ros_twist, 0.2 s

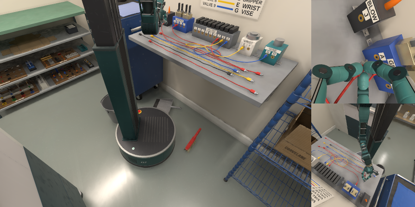R 160 489 966, 45 66 -61, 89 -24 39, 4, tips 0 -10 148, 8 5 152, -11 6 150. Base. Camera 162 -794 1391, -5 69 -72, 100 4 -3

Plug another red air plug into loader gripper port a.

twist: {linear: {x: 0.078, y: 0.014, z: -0.044}, angular: {x: -0.07, y: 0.06, z: -0.60}}
gripper: {position: 0.010}
thumb: {thumb_x: 0.000, thumb_y: 0.000, thumb_z: 0.000}
index: {index_x: 0.000, index_y: 0.000, index_z: 0.000}
middle: {middle_x: 0.000, middle_y: 0.000, middle_z: 0.000}
cmd_vel: {linear: {x: 0.000, y: 0.000}, angular: {z: 0.00}}
